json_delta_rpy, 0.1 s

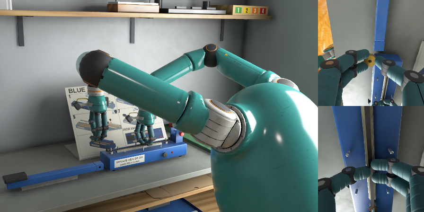R 504 -11 64, -1 -1 -100, 95 -32 0, 0, tips 0 -9 129, 12 8 131, -12 8 131. L 522 223 155, -1 -1 -100, 95 -32 0, 8, tips 0 14 145, 12 -11 146, -12 -12 146. Base. Camera -426 1056 578, 61 -75 -24, -77 -63 2

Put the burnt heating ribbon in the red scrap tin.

{"right": {"position": {"x": 0.3, "y": 0.0, "z": 5.2}}, "left": {"grip": 0.00}}
